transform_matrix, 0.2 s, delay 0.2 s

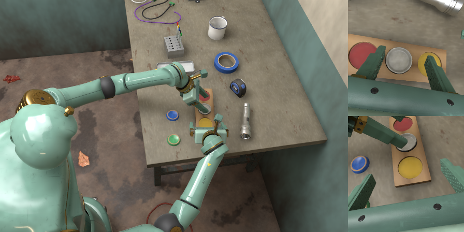R 682 109 72, 26 75 -60, 95 -32 1, 110. L 717 212 69, 59 -28 -76, -39 -92 4, 67. Camera 312 -430 1142, 21 49 -85, 94 -33 4
right matrix: 0.185 0.948 0.258 0.682 0.575 -0.317 0.754 0.109 0.797 0.009 -0.604 0.072; gripper: 0.110
left matrix: 0.710 -0.388 0.587 0.717 -0.269 -0.921 -0.282 0.212 0.650 0.042 -0.759 0.069; gripper: 0.067

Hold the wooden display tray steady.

right matrix: 0.191 0.948 0.253 0.684 0.593 -0.317 0.740 0.112 0.782 0.009 -0.623 0.062
left matrix: 0.697 -0.380 0.607 0.718 -0.281 -0.925 -0.256 0.213 0.659 0.008 -0.752 0.063
